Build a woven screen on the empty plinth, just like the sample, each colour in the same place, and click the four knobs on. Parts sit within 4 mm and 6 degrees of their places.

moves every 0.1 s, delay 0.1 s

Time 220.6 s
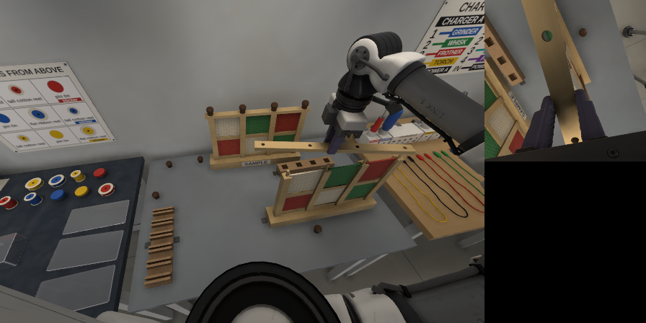C548 R562593344499600500504500400025e589554259 E514548

R539516496500485499500e504508486
R525520498500490499500
R513521499500495499500
R504513500
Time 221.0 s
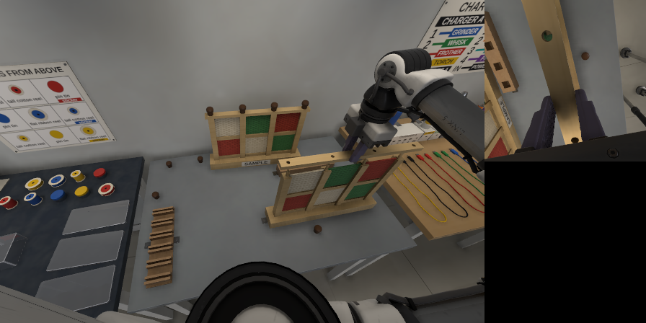C548 R573601343500600500519500402025e591558255 E514548

R501505500
hold
hold
R501504505
R503508509
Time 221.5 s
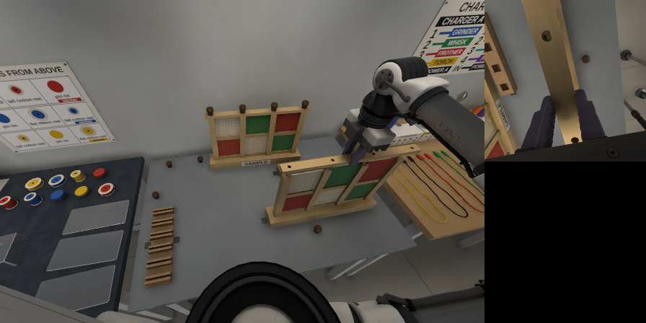C548 R573602343500600500519500402025e591559255 E514548

R503511510
R503511508
R501510504
R501509502
